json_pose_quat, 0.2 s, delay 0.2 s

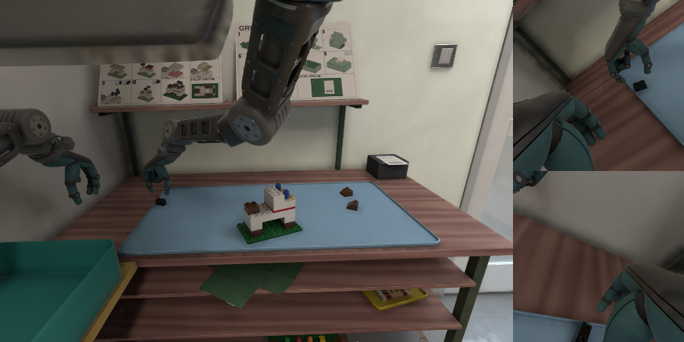R 552 115 58, -1 -1 -100, 44 90 -1, 32, tips 15 15 124, 15 79 125, 6 44 74, -10 41 66. L 386 246 127, 0 0 -100, -100 5 0, 43, tips 15 -18 124, 24 -76 125, 7 -76 125, -10 -40 66. Base. Camera -257 -168 399, 94 -5 -34, -6 -100 -3
{"right": {"position": [0.552, 0.115, 0.058], "rotation": [0.002, -0.224, -0.975, 0.005], "gripper": 0.032, "thumb": [0.015, 0.015, 0.124], "index": [0.015, 0.079, 0.125], "middle": [0.006, 0.044, 0.074], "ring": [-0.010, 0.041, 0.066]}, "left": {"position": [0.386, 0.246, 0.127], "rotation": [0.002, 0.689, -0.724, -0.001], "gripper": 0.043, "thumb": [0.015, -0.018, 0.124], "index": [0.024, -0.076, 0.125], "middle": [0.007, -0.076, 0.125], "ring": [-0.010, -0.040, 0.066]}, "base": [0.000, 0.000, 0.000]}

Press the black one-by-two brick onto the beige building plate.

{"right": {"position": [0.553, 0.114, 0.041], "rotation": [0.000, -0.228, -0.974, -0.002], "thumb": [0.015, 0.014, 0.124], "ring": [-0.010, 0.040, 0.065]}, "left": {"index": [0.023, -0.076, 0.125]}}
